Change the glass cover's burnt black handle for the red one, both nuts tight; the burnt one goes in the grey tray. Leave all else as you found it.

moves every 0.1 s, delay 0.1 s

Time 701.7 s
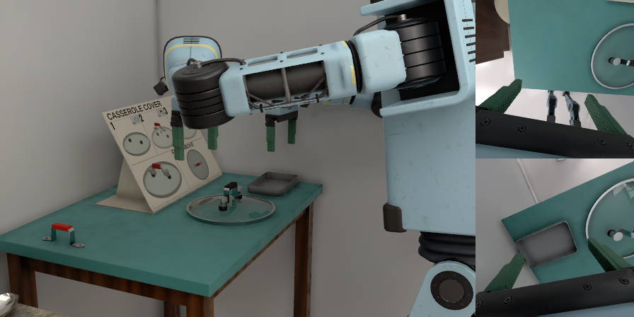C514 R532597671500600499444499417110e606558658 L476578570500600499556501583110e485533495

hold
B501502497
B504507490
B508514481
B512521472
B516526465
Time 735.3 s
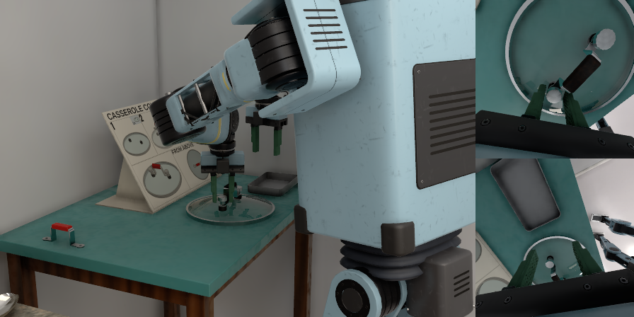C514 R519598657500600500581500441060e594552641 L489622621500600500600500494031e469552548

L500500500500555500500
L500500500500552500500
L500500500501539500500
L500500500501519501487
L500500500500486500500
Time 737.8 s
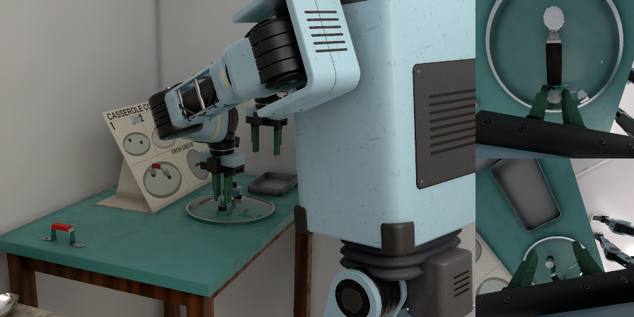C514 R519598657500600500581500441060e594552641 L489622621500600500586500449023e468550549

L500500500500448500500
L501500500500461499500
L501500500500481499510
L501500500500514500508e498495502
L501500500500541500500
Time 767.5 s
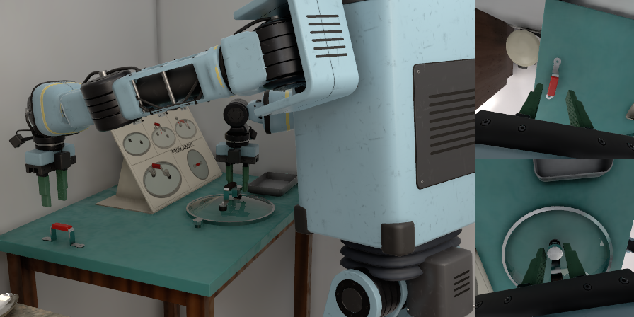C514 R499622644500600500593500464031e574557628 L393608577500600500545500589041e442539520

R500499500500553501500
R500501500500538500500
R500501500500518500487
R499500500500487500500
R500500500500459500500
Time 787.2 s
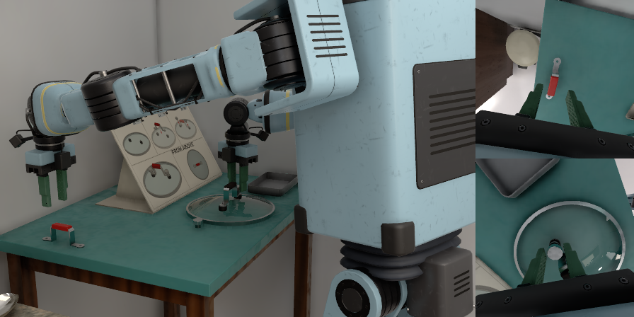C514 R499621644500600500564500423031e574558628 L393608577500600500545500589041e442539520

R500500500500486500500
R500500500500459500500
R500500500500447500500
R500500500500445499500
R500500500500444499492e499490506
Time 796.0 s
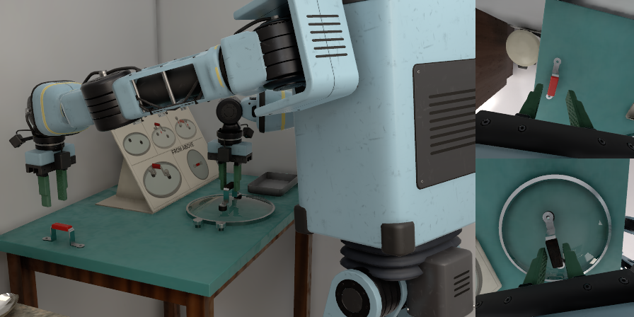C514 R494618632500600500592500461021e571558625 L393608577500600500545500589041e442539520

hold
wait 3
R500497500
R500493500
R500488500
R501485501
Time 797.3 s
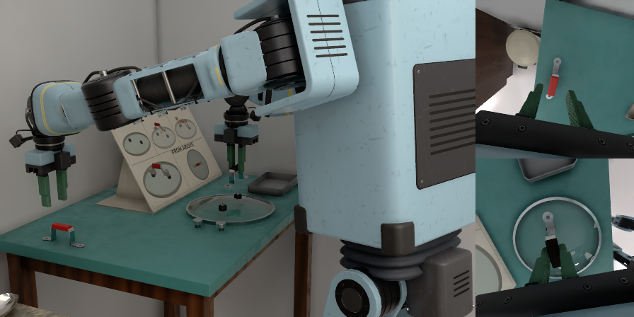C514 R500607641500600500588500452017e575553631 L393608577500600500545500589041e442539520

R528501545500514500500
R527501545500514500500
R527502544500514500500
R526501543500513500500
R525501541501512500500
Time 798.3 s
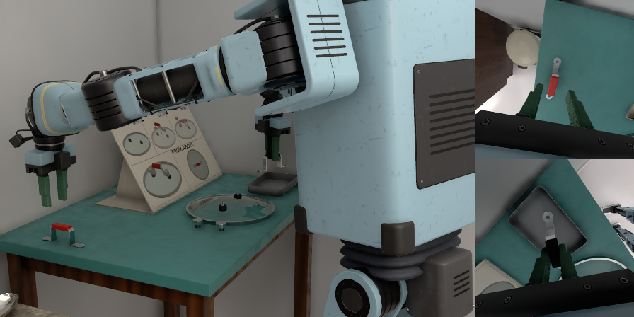C514 R526609682500600500559500419017e591550641 L393608577500600500545500589041e442539520

hold
hold
R498512499501499500500
R498524499500498500500
R498529499
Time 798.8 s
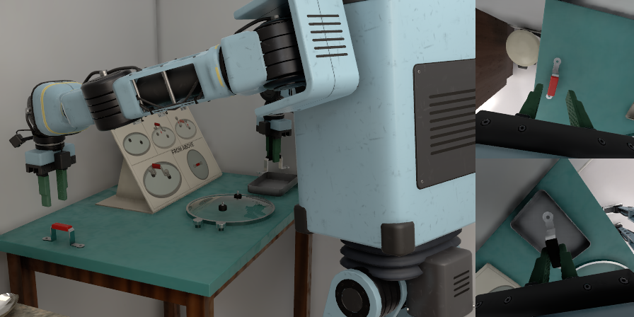C514 R526612683500600500559500419017e591550640 L393608577500600500545500589041e442539520

R499526500
R499520499
R500513500
R500507500
R500504500500500500521
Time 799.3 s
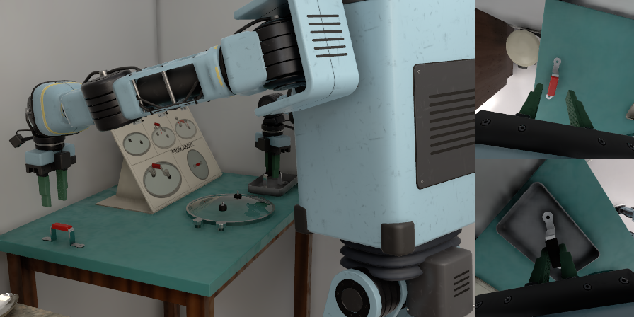C514 R526623683500600500559500420017e586553637 L393608577500600500545500589041e442539520

hold
hold
hold
hold
hold
R500487500
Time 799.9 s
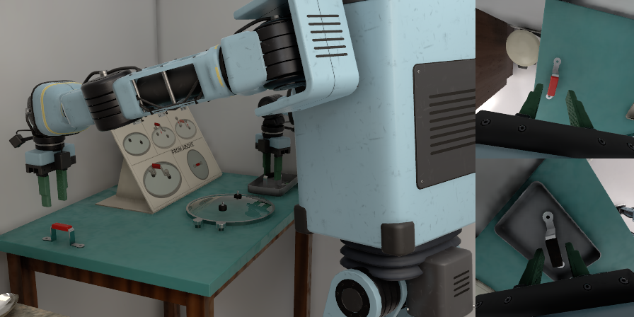C514 R526624682500600500559500420038e586553637 L393608577500600500545500589041e442539520

R500474498500499500500
R501466490501496500500e519493512
R503468479500492500500
R504481467500487500500
R505497457499484499500
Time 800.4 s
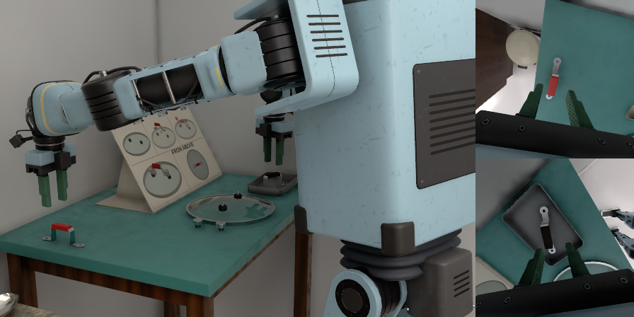C514 R526610676500600501566501425038e594551641 L393608577500600500545500589041e442539520

R506505452499482499500
R505505452500482500500
R505504452500482500500
R505505451499482500500
R505505452499482499500
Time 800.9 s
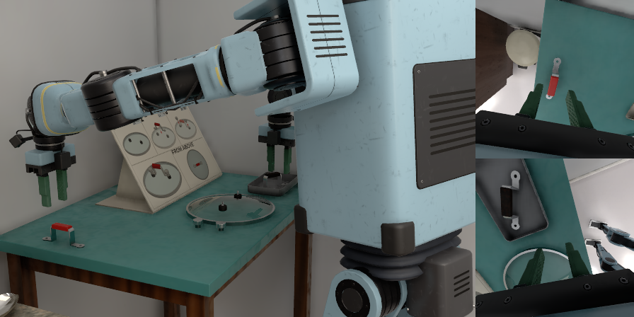C514 R529611651500600501587501451038e605558640 L393608577500600500545500589041e442539520

R505505453499482499500
R505505453499482500500
R505504456499483500500
R504504461500485500500
R503503467500487500500
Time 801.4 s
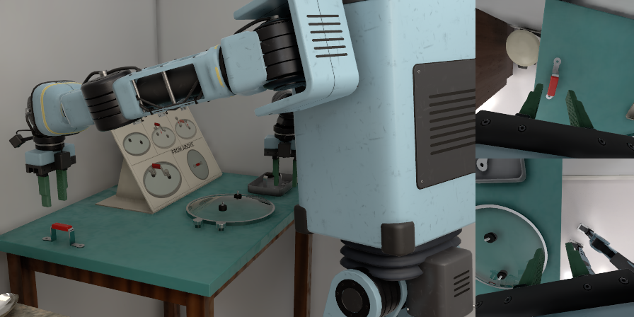C514 R531614626500600500598500482038e608563638 L393608577500600500545500589041e442539520

R503502475499490499500
R502502483499494499500
R501501491500497500500
hold
R500500500
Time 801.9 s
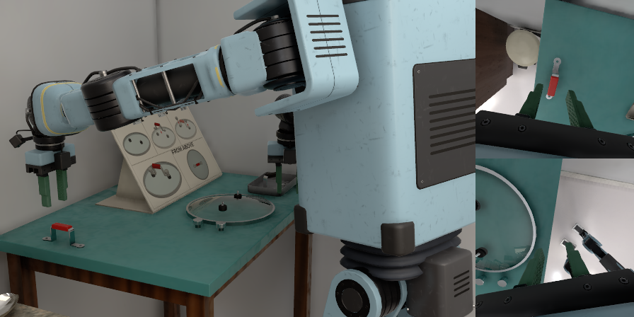C514 R532614616500600500600500495038e607565636 L393608577500600500545500589041e442539520

hold
L500501500
L504508497
L509517495
L508525495500499500500
L505527497
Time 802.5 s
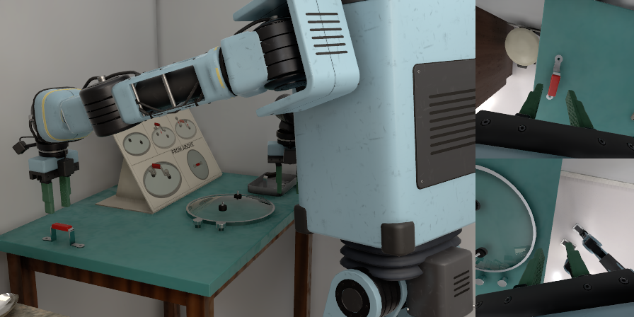C514 R532614616500600500600500495038e607565636 L395613576500600500545500589041e442541517

L503525499
L501520500
L500515500
L500510500
hold
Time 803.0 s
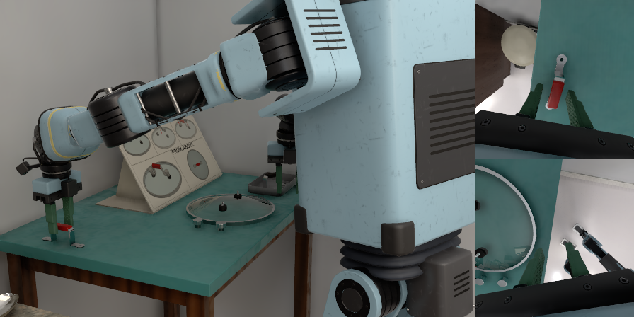C514 R532614616500600500600500495038e607565636 L396624575500600500545500589041e445546520

hold
L499500500500500500460
hold
hold
hold
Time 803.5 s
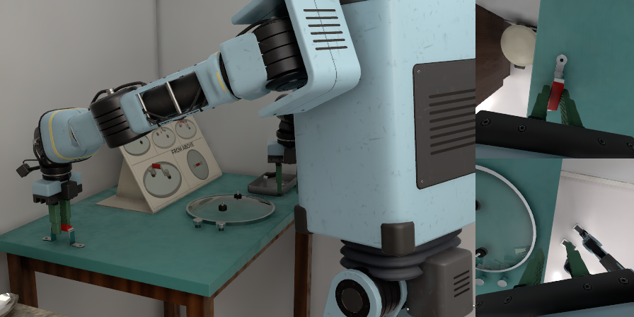C514 R532614616500600500600500495038e607565636 L396625575500600500545500589017e446547521

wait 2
L500497500
L500492500500501500500
L500482500500506500500
L500474500500512500500
L502469501500516500500e490484488
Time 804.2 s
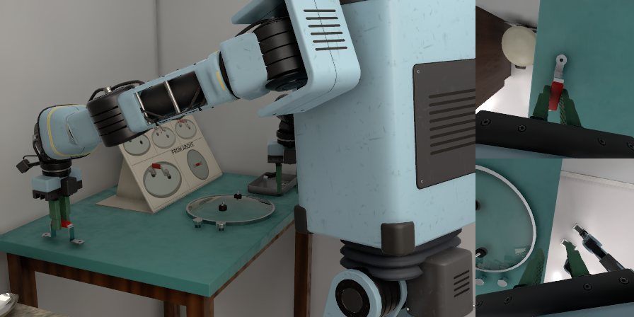C514 R532614616500600500600500495038e607565636 L396621575500600500548500588017e444546519

L506469503500517500500
L515476510500517500500
L525486517499517500500
L533493525499517500500
L538498529500517500500
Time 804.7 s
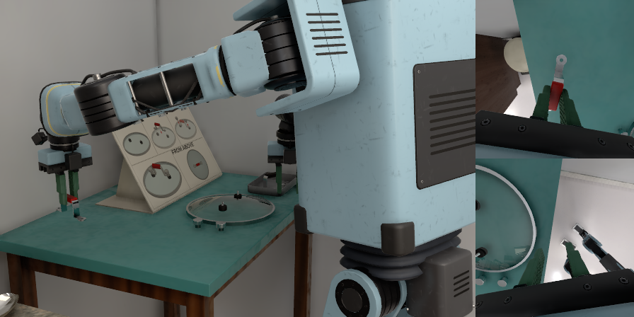C514 R532614616500600500600500495038e607565636 L402608579500600500573500568017e441540514

L541501530500517500500
L542502529500517500500e506502516
L542501530500517499500e507501519
L541500530500516499500e509502521
L541501530500516500500e511503523
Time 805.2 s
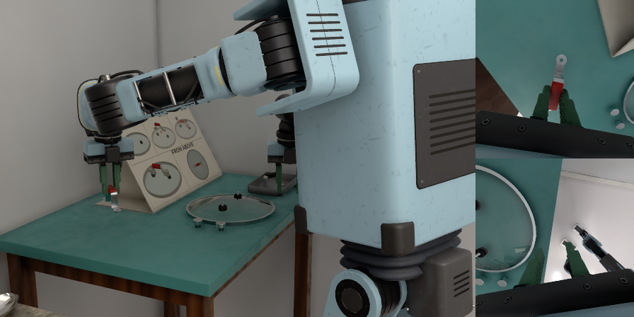C514 R532614616500600500600500495038e607565636 L424608595500600500591500542017e444541522

L541500530501517500500e513502524
L541501529500517500500e515502526
L541501530500516500500e517501527
L541502530500516500500e519501528
L541501530500517500500e522500529
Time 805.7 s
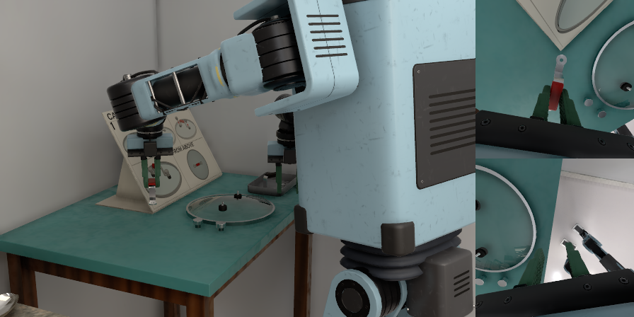C514 R532614616500600500600500495038e607565636 L447609611500600500599500511017e452542535

L541501529500517500500
L541501529501516500500
L540501528501515500500
L537501527500515500500
L532501523500513500500
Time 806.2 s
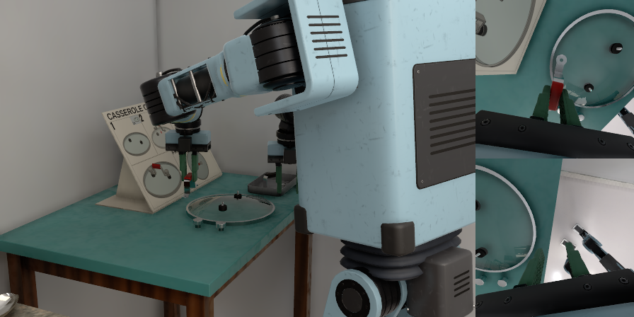C514 R532614616500600500600500495038e607565636 L469609627501600500598499481017e466543551

L527500519500511501500
L520500515501508501500
L515500511501506500500
L508500506
L503500502
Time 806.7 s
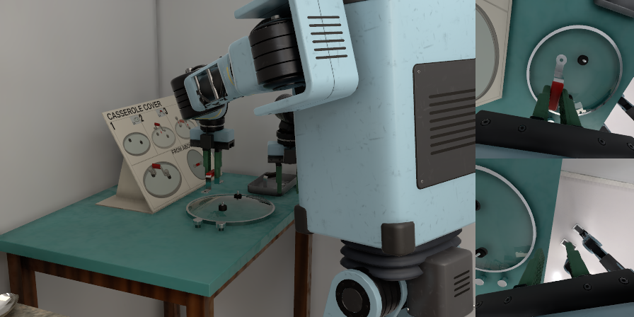C514 R532614616500600500600500495038e607565636 L483609636500600500593500462017e479542560

L500500500500500500500
hold
L502500499
L511500496
L520501492
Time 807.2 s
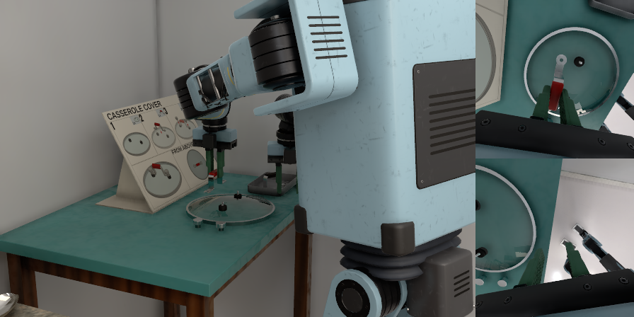C514 R532614616500600500600500495038e607565636 L484609637500600500592500462017e480542561

L523504490e494504495
L521507491e497503497
L512508495e501504499
L504510498e503506500
Le502503501
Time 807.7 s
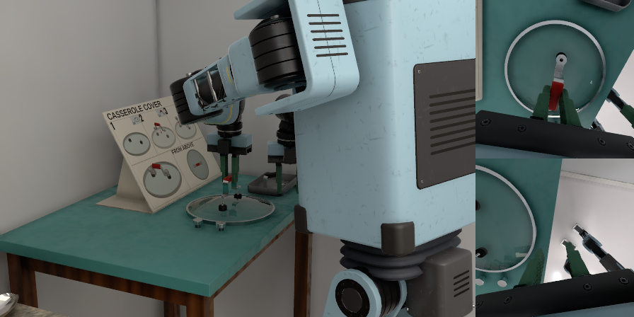C514 R532614616500600500600500495038e607565636 L494613633500600500592500462017e478544558

L500502500
hold
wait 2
L501501500
L501503500
L501505501
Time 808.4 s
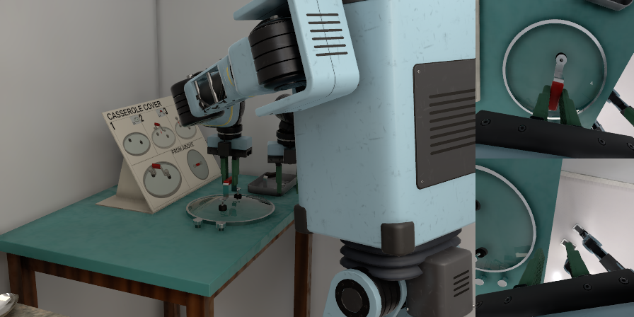C514 R532614616500600500600500495038e607565636 L494614633500600500592500462017e478545558

L500505501
L500505500
L500505500
L500505500
L500505500
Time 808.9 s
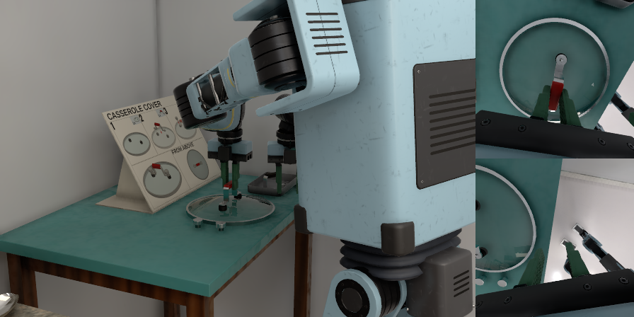C514 R532614616500600500600500495038e607565636 L494617633500600500592500462017e480546559

hold
hold
L500502500500500500521
hold
hold
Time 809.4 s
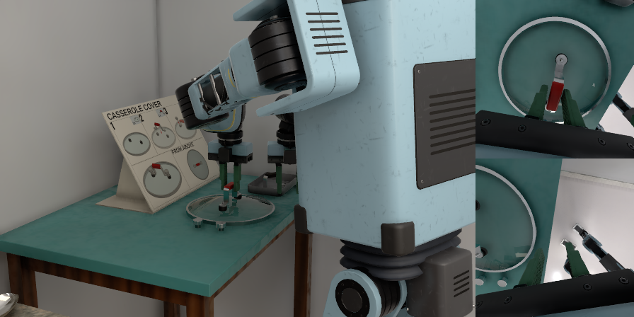C514 R532615616500600500600500495038e607565636 L494618633500600500592500462033e481547559

hold
L500497500
L500487500
L498477497
L491477486500496500500
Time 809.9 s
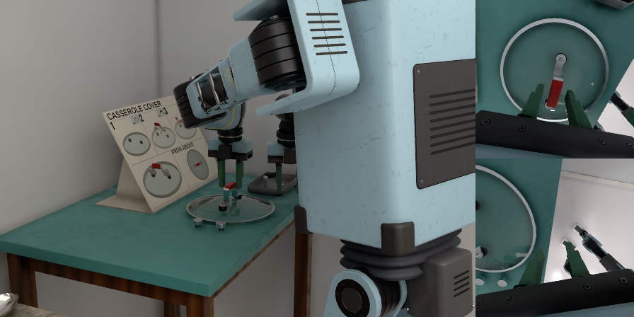C514 R532614616500600500600500495038e607565636 L494614633500600500592500462038e480546559

L484486473500492499500
L477497464500489499500e460503468
L475506459500487500500
L476510459499487500500
L478510463499489499500
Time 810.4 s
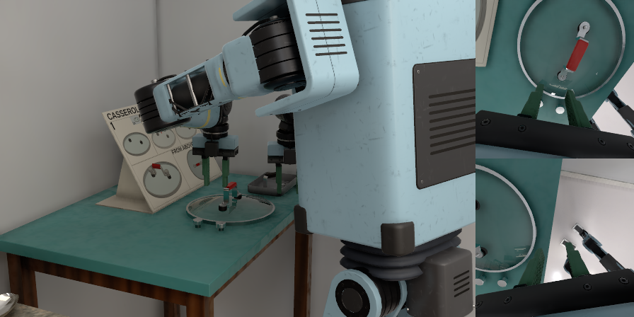C514 R532614616500600500600500495038e607565636 L484611616500600501598500479038e461546545

L481509469500490499500
L484508474500492500500
L488505480499494500500
L492504486499496500500
L496502493
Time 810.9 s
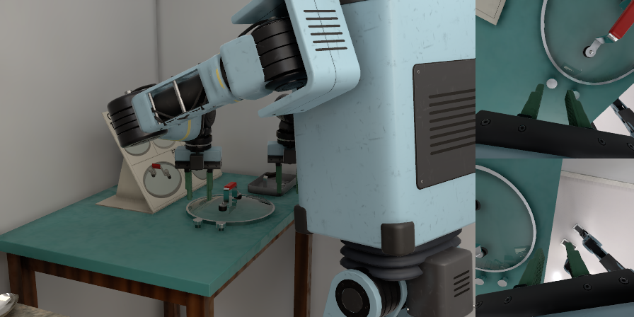C514 R532614616500600500600500495038e607565636 L475615602500600500600500494038e451549530

L499501498500499500500
hold
L500500500
L500502500
L500513500
L500526500
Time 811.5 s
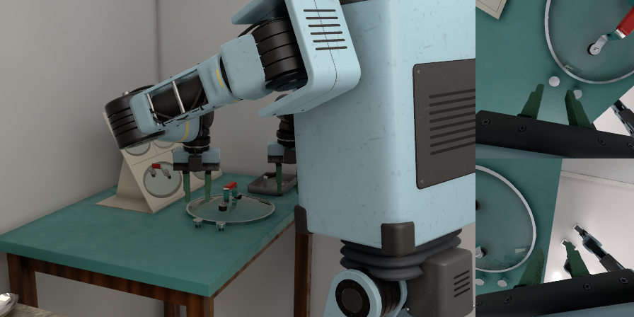C514 R532614616500600500600500495038e607565636 L474615601500600500600500495038e450550528

L500531500e506510502
L499528500
L499521500
L500514500
L500506501
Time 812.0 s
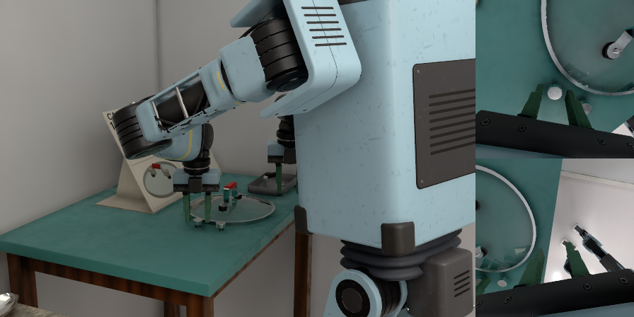C514 R532614616500600500600500495038e607565636 L474629600500600500600500495038e454555529

L500502500
hold
L500500500500500500474
L500500500
hold
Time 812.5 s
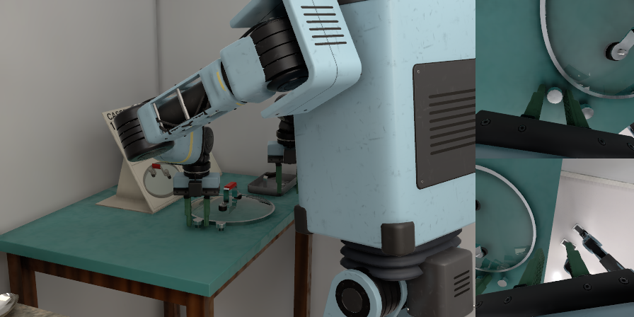C514 R532614616500600500600500495038e607565636 L474631601500600500600500495025e454556529

hold
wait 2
L500497500
L500492500500499500500
L500481500500495500500
L501472501500490500500
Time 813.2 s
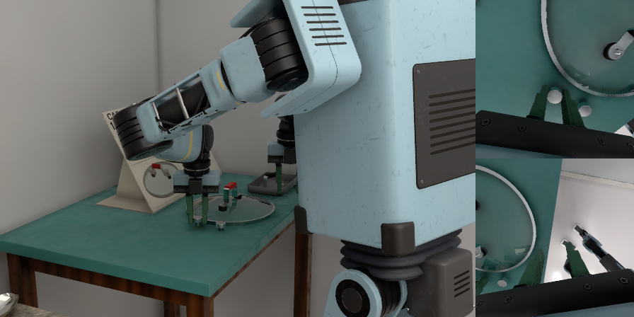C514 R532614616500600500600500495038e607565636 L474629600500600500600500497023e454555529

L505465507500486500500
L510465514499484499500
L519476525499487499500
L525490533500491500500e521495534
L525498533500494501500
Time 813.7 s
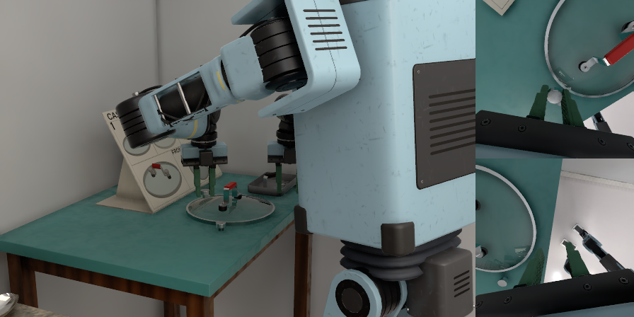C514 R532614616500600500600500495038e607565636 L480613609501600500598499521023e455550534

L520498528501495500500
L515499520
L510500514500498500500
L505500507
hold
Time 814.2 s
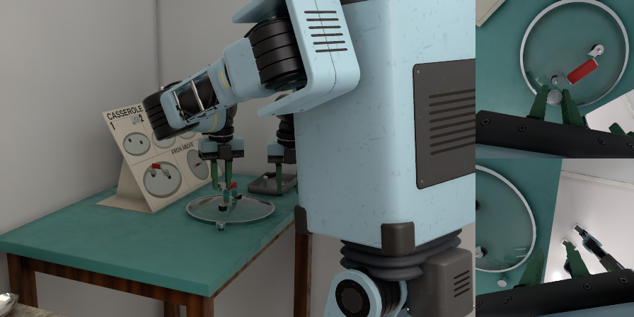C514 R532614616500600500600500495038e607565636 L489613620500600500596500528023e465549547

hold
hold
L500500500
L500502501
L500509501
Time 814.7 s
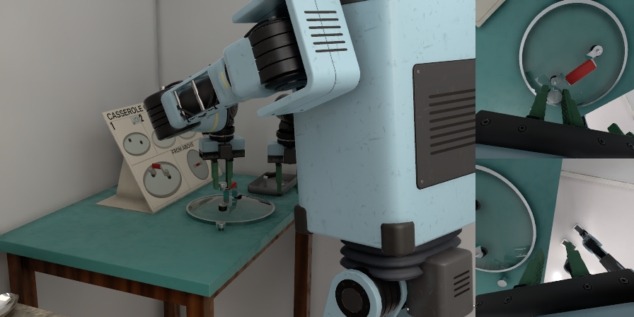C514 R532614616500600500600500495038e607565636 L489613621500600500596500528023e466549548

L500517500
L500517499
L501512500
L501506501
hold
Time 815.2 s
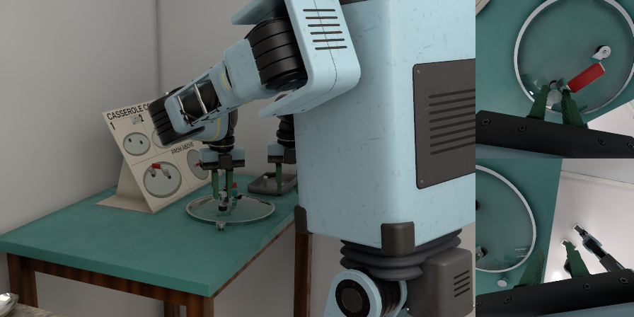C514 R532614616500600500600500495038e607565636 L489620621500600500596500528023e468552548

hold
hold
L499501499
hold
L500502500
L500503500
